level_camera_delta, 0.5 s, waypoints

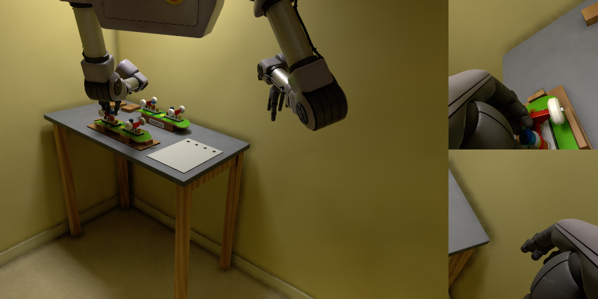R 209 343 1076, 0 100 0, 10 0 100, 96, tips 15 -12 123, 26 105 124, 5 106 125, -16 106 122, -40 102 103. L -467 468 1314, 0 100 0, 92 0 -40, 21, tips 15 -29 124, 22 -65 126, 5 -65 125, -11 -40 65, -27 -38 58. Base. Camera 1348, 4 43 90, 100 -8 0

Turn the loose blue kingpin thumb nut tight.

R500500500t500500500i500500500 L501500500500501500490t500495500i499507500m500505501r500500500l500500500 B500500500
